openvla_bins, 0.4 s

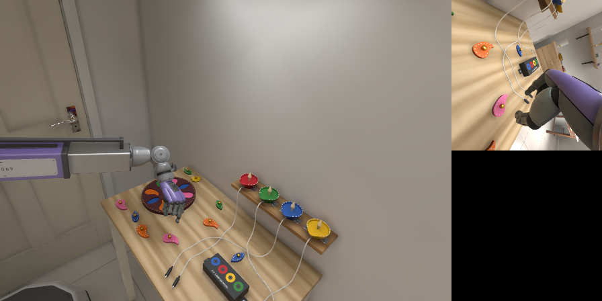R -201 246 934, -28 94 20, 85 34 -41, 21, tips 15 20 122, 15 75 123, 7 37 86, -9 31 78, -18 32 70. Base. Camera 825, 8 -85 -53

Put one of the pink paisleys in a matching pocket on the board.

127 135 132 128 128 128 58 128 128 128 128 128 128 128 128 128 128 128 128 128 128 128 128 128 128
